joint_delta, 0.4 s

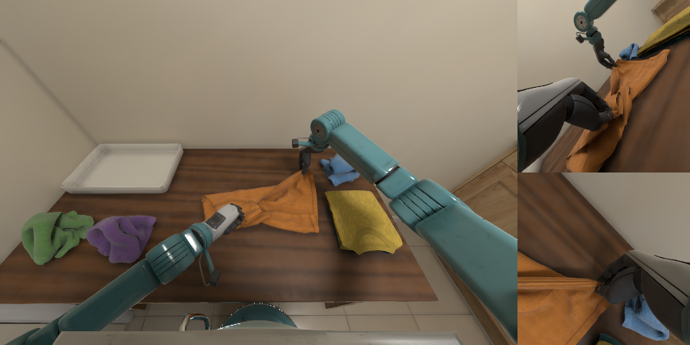R joints 64 21 -51 70 43 -87 34, 583 -173 864, -37 0 -93, 93 0 -37, 0, tips 17 44 122, 22 57 125, 4 53 124. L joints 7 34 -44 133 -3 -49 30, 388 65 854, 36 -22 -91, -76 49 -42, 0, tips 20 -45 122, 21 -55 126, 6 -49 123. Torso joints 301. Base. Head 0 49. Camera 149 0 1353, 66 0 -75, 0 -100 0

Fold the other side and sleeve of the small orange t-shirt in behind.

R498500500504500498503500t503530483i497475488m501490495 L517499504507517479499500t501471483i498526487m499507496 B500500500 E501500
